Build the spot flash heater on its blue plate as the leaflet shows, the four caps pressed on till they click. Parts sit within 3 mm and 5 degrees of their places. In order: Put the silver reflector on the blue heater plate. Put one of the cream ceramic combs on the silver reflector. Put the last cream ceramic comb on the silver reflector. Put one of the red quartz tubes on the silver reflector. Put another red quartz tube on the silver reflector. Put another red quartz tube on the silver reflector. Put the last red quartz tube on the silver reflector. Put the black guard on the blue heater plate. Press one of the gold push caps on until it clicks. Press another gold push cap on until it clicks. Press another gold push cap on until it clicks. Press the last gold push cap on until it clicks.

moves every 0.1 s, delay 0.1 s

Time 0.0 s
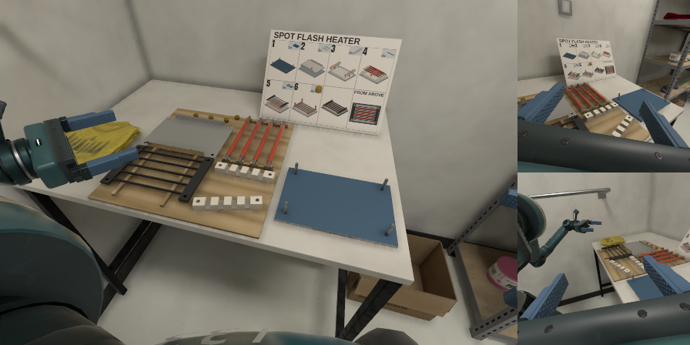C543 R561559283413507549548488587110e587611211 L439567343579507561559513421110e403603246

hold
B502502498
B506508494
B512517489
B517524483
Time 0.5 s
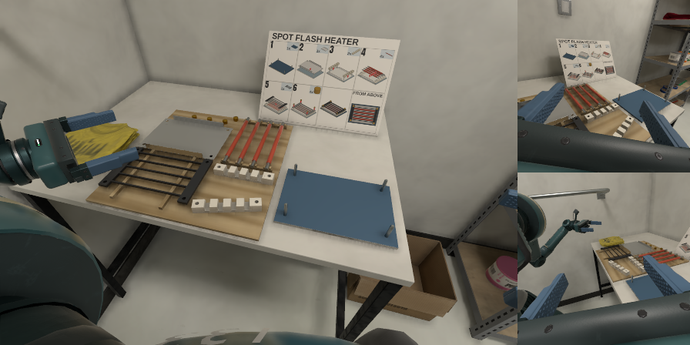C543 R561559283413507549548488587110e587611211 L439567343579507561559513421110e403603247

B522529479
B524531478
B523531478
B521528480
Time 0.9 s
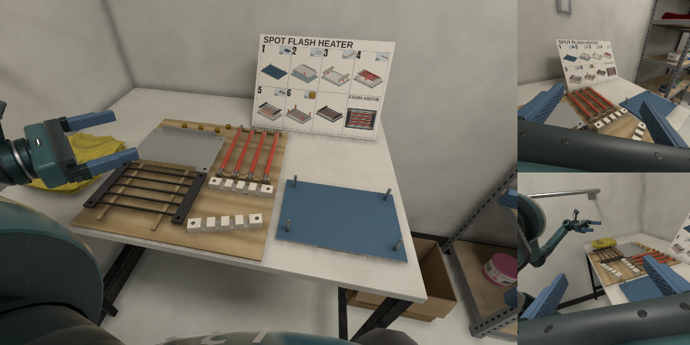C543 R561560283413508549548489587110e587611210 L439567343579507561559513421110e403603246

B517523483
B512516488
B506508494
hold
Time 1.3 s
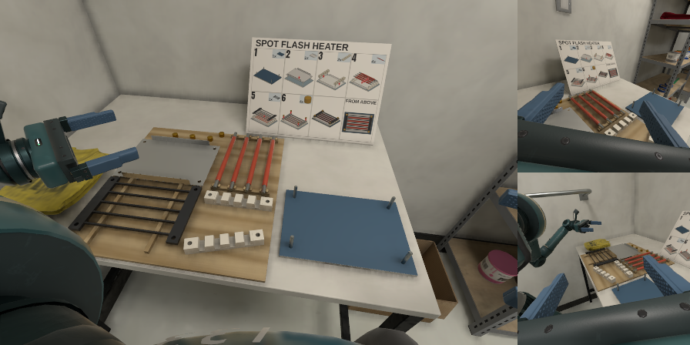C543 R561559283413508549548489587110e587611210 L439567343579507560559513421110e403603246

hold
hold
hold
hold
R500503500e500503500 L500503500e500503500
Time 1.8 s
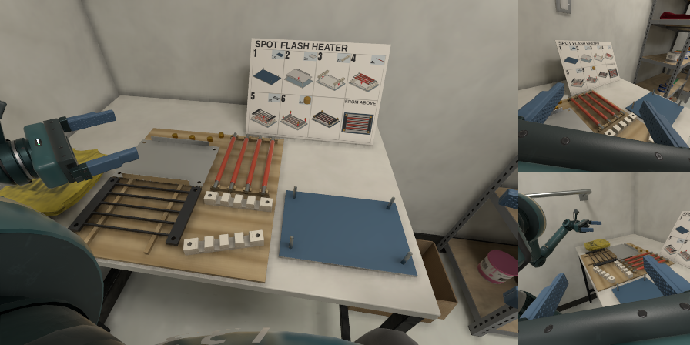C543 R561559283413507549548488587110e587611211 L439567343579507561559513421110e403603246

R500510500e500510500 L500510500e500510500
R500517500e500517500 L500517500e500517500
R500519500e501520501 L500519500e500520500
R500514500e501515501 L500514500e499515501
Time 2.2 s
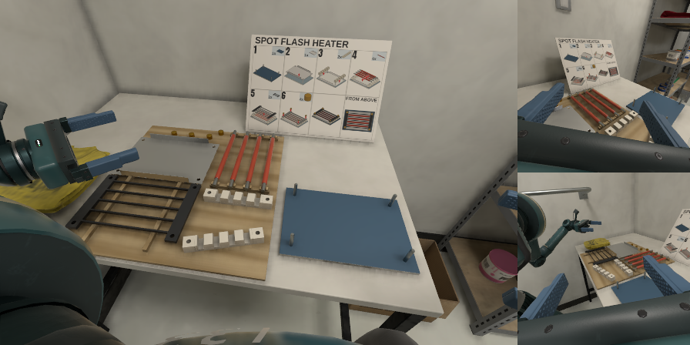C543 R561560283413507549548489587110e587612210 L439567343579507561559513421110e403604246

R500506500 L500506500
hold
hold
hold
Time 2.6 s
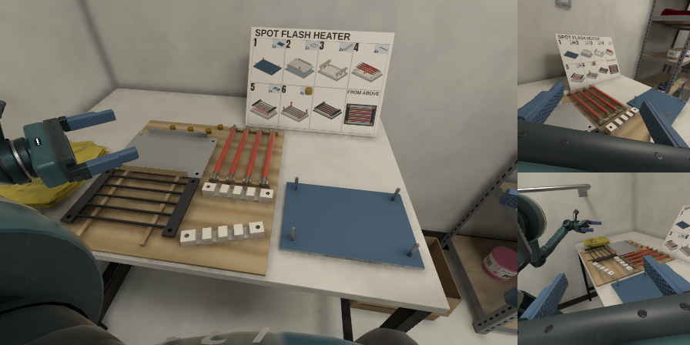C543 R561559283413507549548488587110e587611211 L439567343579507561559513421110e403603246

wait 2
L500500501
L500501505501499501500
L500502509502498502500
L500502514503497503500
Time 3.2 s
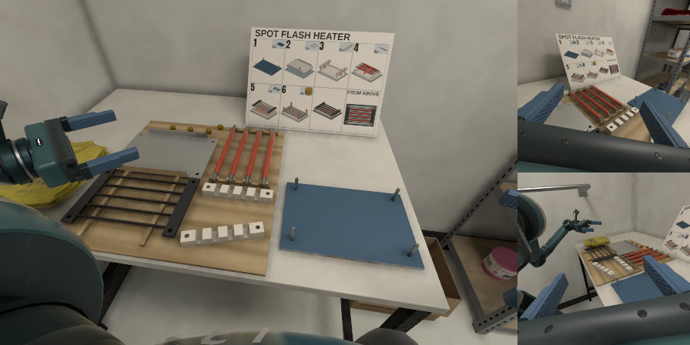C543 R561560283413507549548488587110e587611211 L439567345579507561560515421110e403603247

L500502518504496505500
L500503523506495506500
L499504527507494508500
L499503530508492509500
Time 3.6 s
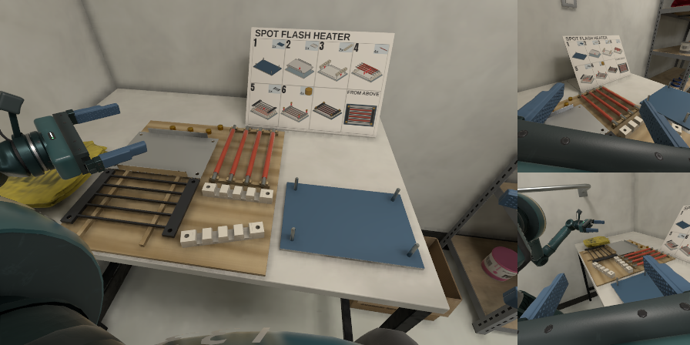C543 R561560283413507549548488587110e587611211 L439568353574508567563525427110e402603253

L499503533509492511500e494496517
L500502535511491513500e493494519
L500500538513491515500e494494521
L500498539515490517500e496494523
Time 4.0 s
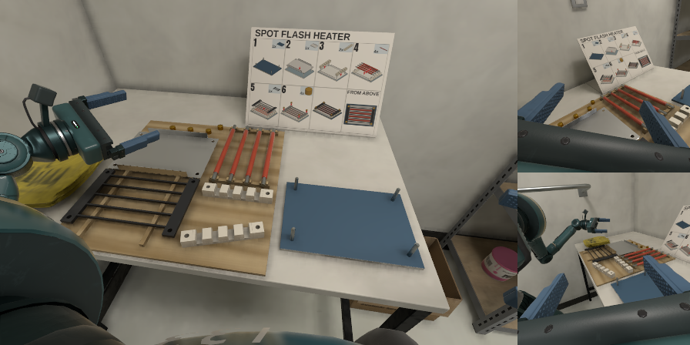C543 R561559283413507549548489587110e587611211 L439570367564510576565546439110e400601261

L500495540517490520500e495492525
L501492540519490522500e495490526
L503488539521490525500e495488527
L505484536523491527500e495487527
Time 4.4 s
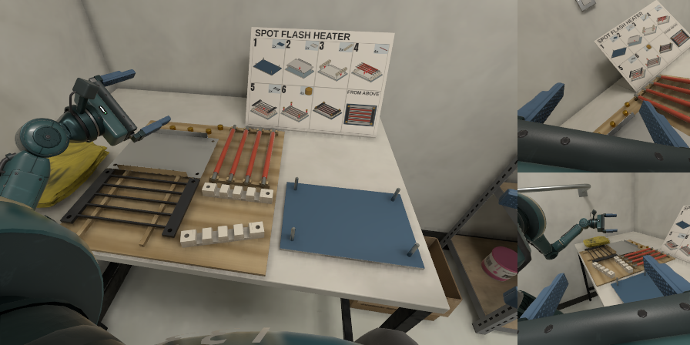C543 R561559283413507549548488587110e587611210 L439567384550506586553577464110e398597272

L507479533526492530500e495485527
L510475530529493533500e495483527
L515473525531494535500e494480526
L520472518533495537500e494478525
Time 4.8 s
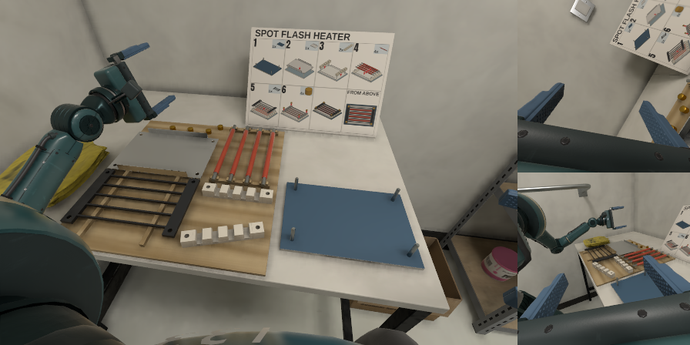C543 R561560283413507549548488587110e587611211 L443558398541491591513599504110e395590284

L525472512534497540500
L529476506536500542500
L532483499536502544500
L534493493537504546500e491470516
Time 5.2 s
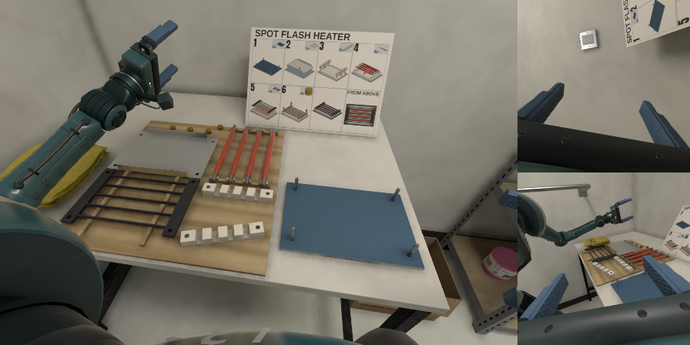C543 R561560283413507549548488587110e587611210 L454548402550473582458575551110e392579293

L533503489537507548500e492470514
L531515484539510552500e492468512
L528522479544512556500
L523522476546512552500e495472509
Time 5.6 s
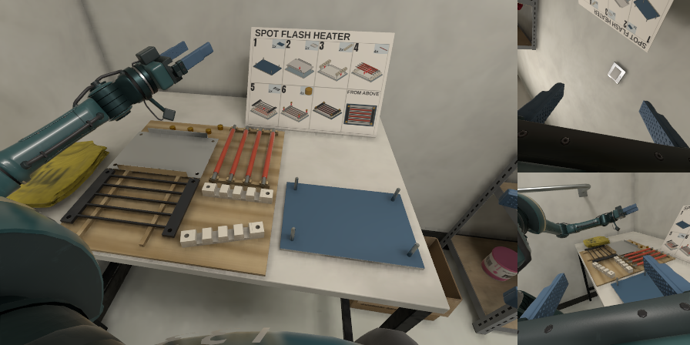C543 R561559283413507549548488587110e587611211 L467551397578480559439493579110e390566299

L517517477546513544500e497478507
L513512479545514536500e499482506
L509511480544514532500e500485506
L505512481543515529500e500486505
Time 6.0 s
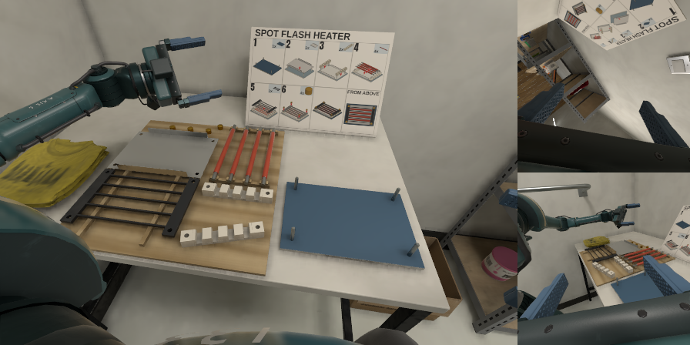C543 R561559283413507549548488587110e587611211 L473558388594503535482418555110e389558301

L501514482542516527500e499487503
L496515484541518526500e499487502
L492517485539519525500e499488502
L488517487537519523500e499488502
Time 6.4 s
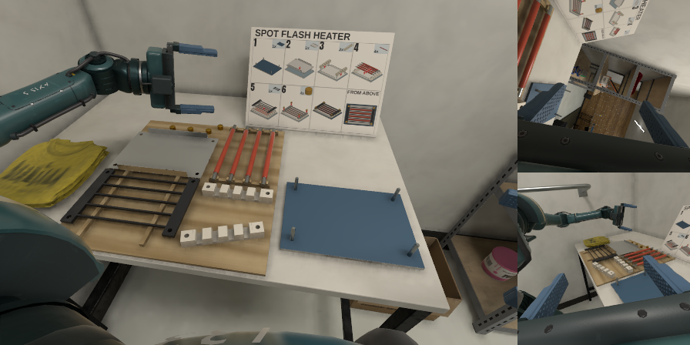C543 R561559283413507549548488587110e587611211 L472564380595525519526404496110e388552302

L484518488534520522500e498489500
L481517489532521521500e498491499
L479517490529522520500e498491499
L477516491526522518500e498492498
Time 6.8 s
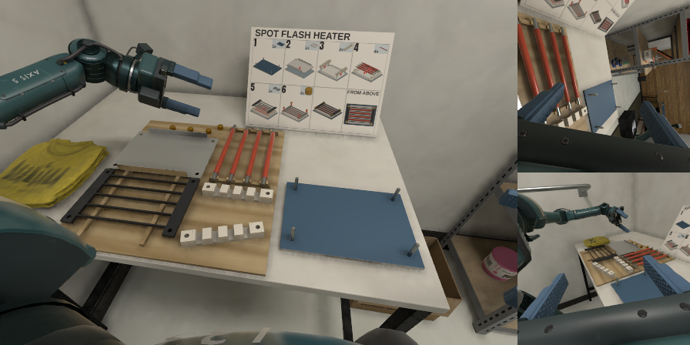C543 R561559283413507549548489587110e587611211 L466570376589545510543426449110e388549302

L475515492524521517500e497493497
L474515492521521516500e497494497
L474513492519521514500e497494497
L474511493517520513500e497494497
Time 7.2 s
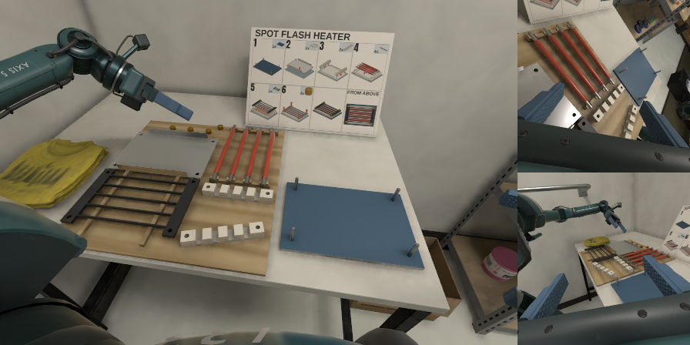C543 R561559283413507549548488587110e587611211 L454577371575566502533465413110e386545301

L475510494514519512500e497495498
L476509494512517511500
L477507494510516510500
L479506494509515509500
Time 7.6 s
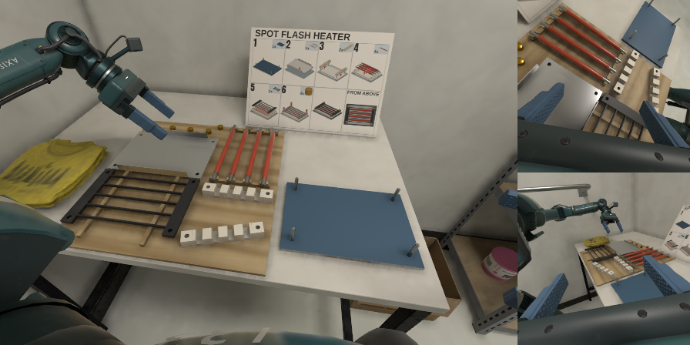C543 R561560283413507549548489587110e587611210 L444581368563578497512487402110e385544299

L482505495507513508500
L484505496505512507500
L486504497504510505500
L488503497504508504500
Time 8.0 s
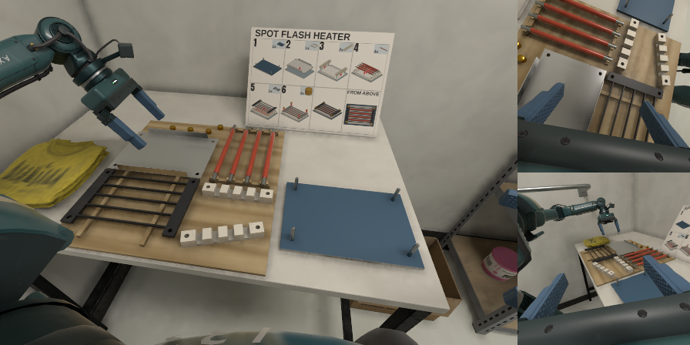C543 R561560283413507549548488587110e587611211 L436583366553584494493497400110e385543299

L491502497503506503500
L494501498502504502500
L496501499501502502500
L498501499500501501500
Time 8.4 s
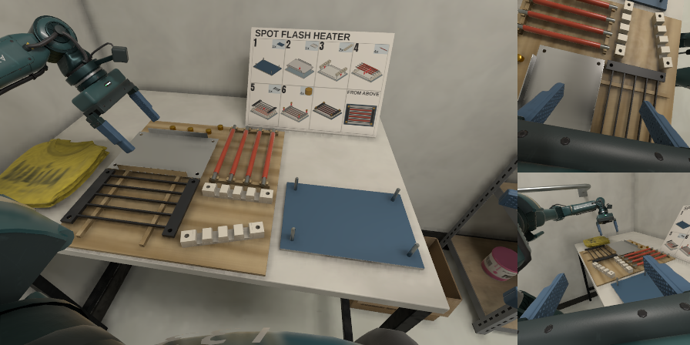C543 R561560283413507549548488587110e587611211 L432584365550587493485500401110e384543298

L500500500
hold
hold
R507503502499502499500 L499506500500500500460
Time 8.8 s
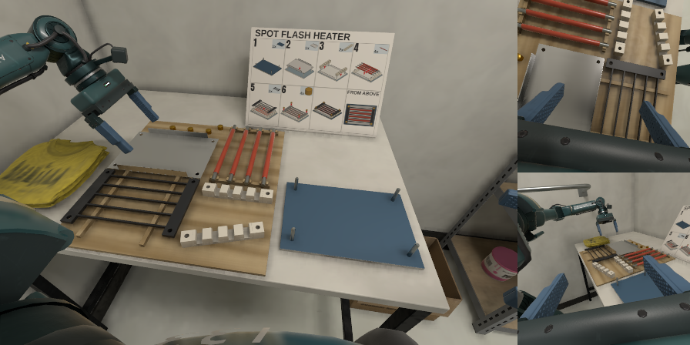C543 R561560283413507549548488587110e587611211 L432584365549587492485500401110e384543298

R516506505497503498500 L498512501500500500460
R527510509494505497500 L498515501499500500460
R535513512493508496500 L499515502499500500460
R542516514492510495500 L499516501500500500460
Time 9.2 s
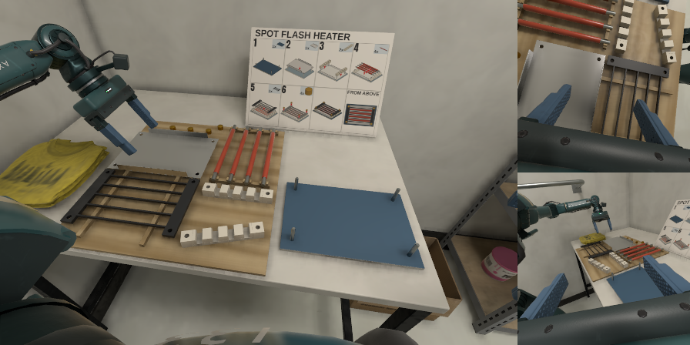C543 R569563286416513553552492585110e592608209 L432589365549587492485499401083e385544298

R544517514491510495500 L498516501500499500460
R543516513491509495500 L498516501500499500460
R538514512492508495500 L498516502500500500460
R529511510494507496500e510492502 L498516502500500500468
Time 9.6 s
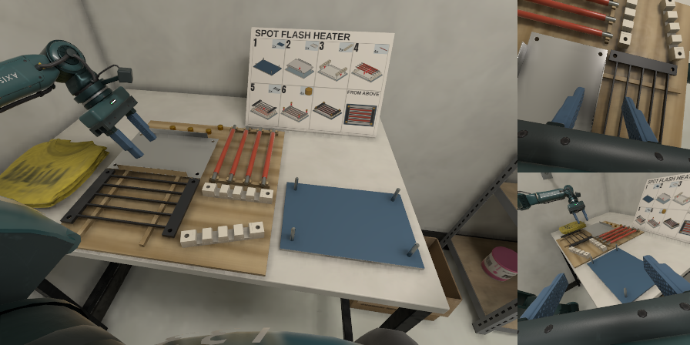C543 R587570291425526561563498578110e600603208 L431596366549587492485499401047e385545298

R519508506496505498500 L498516501
R509504503 L498516501499500500500
L498515501
R500500500 L498516501
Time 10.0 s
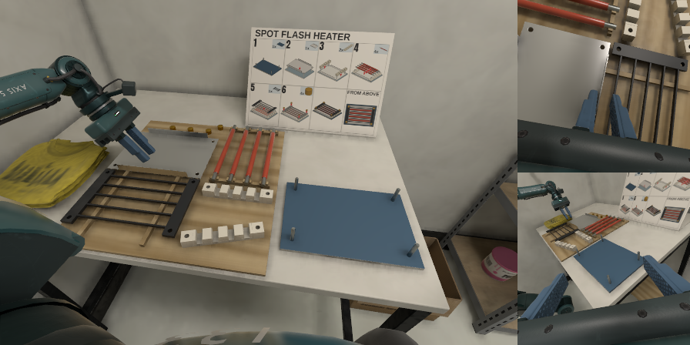C543 R594573294430531564567500574110e601602209 L430602366549587491485499401019e385546299

L498516501
L499516501
L500517501
L500516500
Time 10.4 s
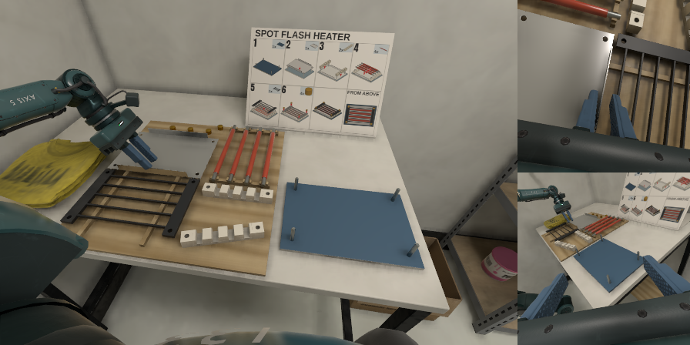C543 R594573294430531564567500574110e601602209 L429609367549587491485498401019e386548300

L500514500
L500508500
hold
hold
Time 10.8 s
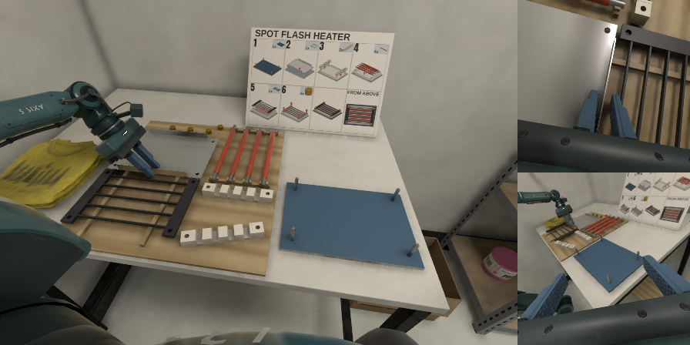C543 R594573294430531564567500574110e601602209 L429614367549587491485499401019e387548301

L500500500500500500481
hold
hold
hold
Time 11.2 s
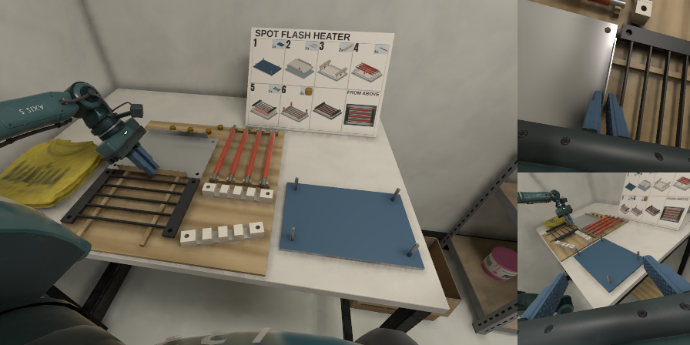C543 R594573294430531564567500574110e601602209 L429614367549587492485499401002e387548301

hold
hold
L500490500
L500479500
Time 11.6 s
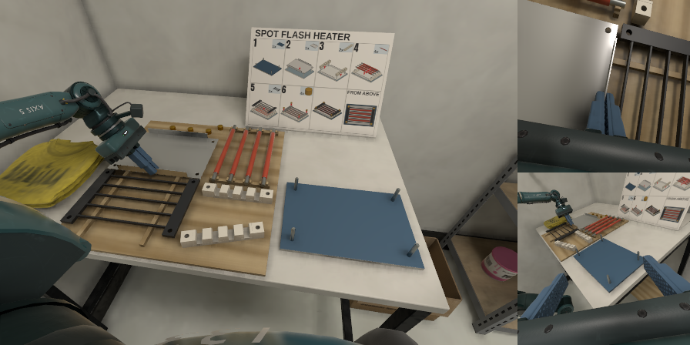C543 R594573294430531564567500574110e601602209 L429613366549587491485498401002e387548301

L505464500
L513458498
L530465494
L544480491501500499500
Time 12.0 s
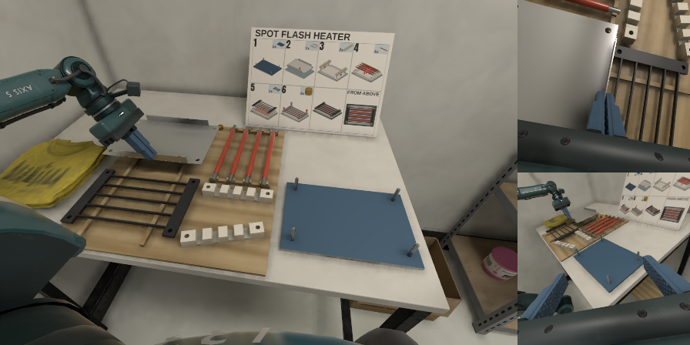C543 R594573294430531564567500574110e601602209 L435599366549587491486498401002e386546300

L553492490
L555497490
L556498489502500499500
L555498489e513505515
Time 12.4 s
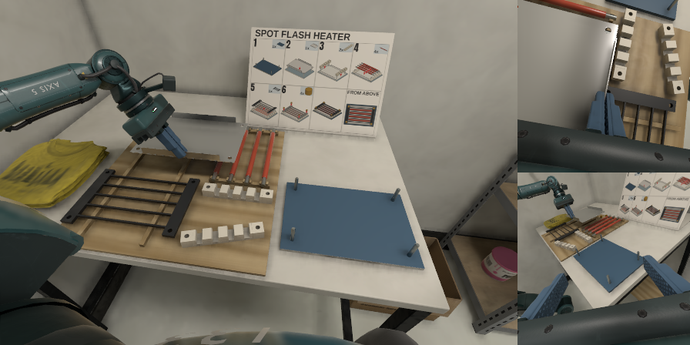C543 R594573294430531564567500574110e601602209 L458597361549587492486499401002e390548305

L554498488e516505517
L554498488e519506519
L554499486501501498500e521508519
L553498483e521506518
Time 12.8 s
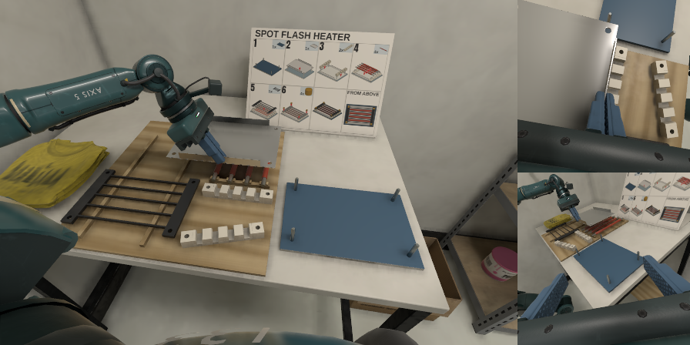C543 R594573294430531564567500574110e601602209 L481597357549587492486499401002e398551313

L552498479
L550498477502500499500
L548499474
L547498471
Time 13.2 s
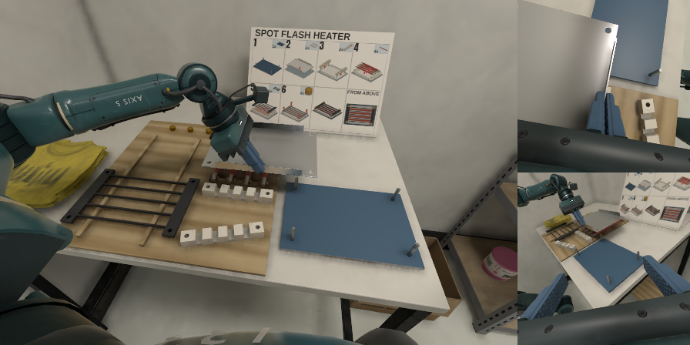C543 R594572294430531564567500574110e602602209 L503597347550587493486501401002e408553320

L545498467
L543499465
L541499463501500499500
L540499461
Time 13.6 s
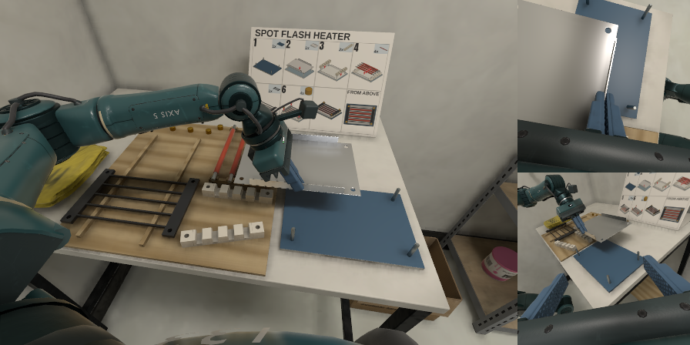C543 R594572294430531564567500574110e602602209 L522597333549587494486501401002e421556326

L539498460
L538498460e539502510
L536500462e539501508
L532503467501501499500
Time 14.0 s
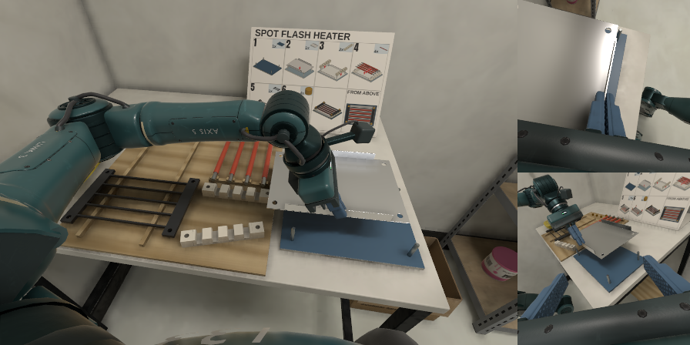C543 R594572294430531564567500574110e601602209 L538597317549587494486502401002e438557330

L521509479
L510514490
L502511497
hold
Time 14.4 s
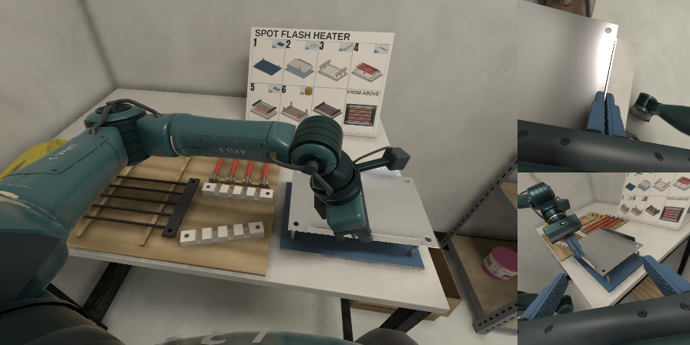C543 R594572294430531564567500574110e602602209 L544602311550587494485502401002e445560330

hold
hold
L499501504501500501500
L499503507
L499504507501499502500
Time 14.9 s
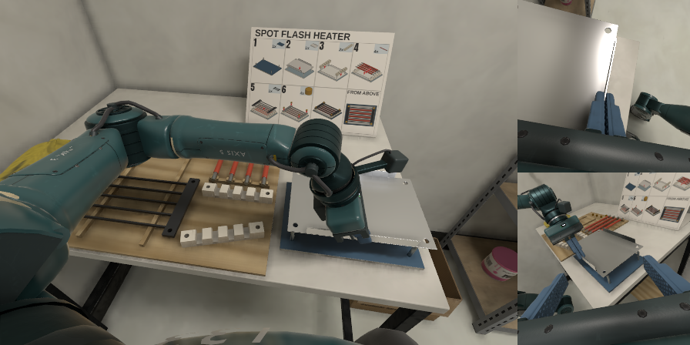C543 R594572294430531564567500574110e601602209 L544602312549587494485502401002e445560330

L499504506
hold
L499500502
hold
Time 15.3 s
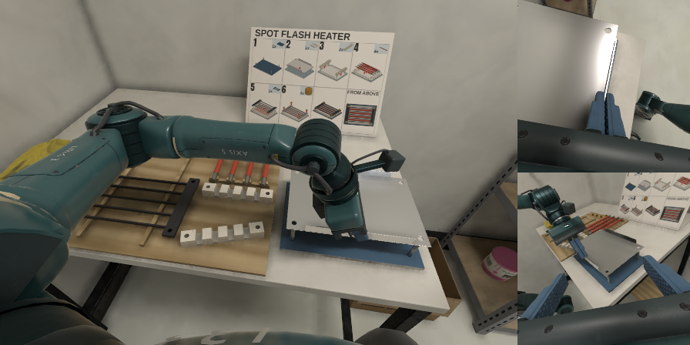C543 R594572294430531564567500574110e601602209 L544604314548588495486502401002e445561330

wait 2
L501501499
L501502498500500500500
L501504499
L500505500
